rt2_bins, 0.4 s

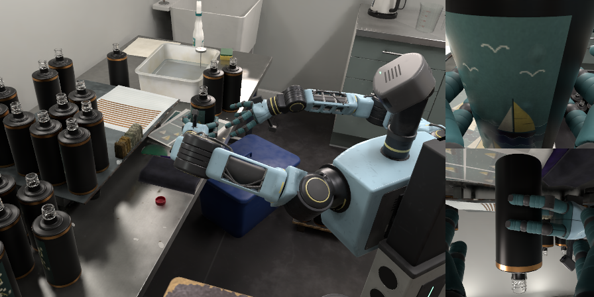R 582 148 154, 52 71 -47, -81 59 -1, 112, tips 19 -66 131, 19 66 131, -19 66 131, -19 -66 131. L 652 229 126, 75 -65 -12, -66 -75 0, 73, tips 18 44 131, 19 -46 131, -19 -46 131, -19 45 131. Camera -479 790 885, 72 -41 -57, -47 -88 5

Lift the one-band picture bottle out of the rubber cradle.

0 128 128 128 128 128 128 0 128 128 128 128 128 128 128 128 128 128 128 128 127 128 117 128 128 128 122 128 128 128 128 128 128 128 128 128 128 128 128
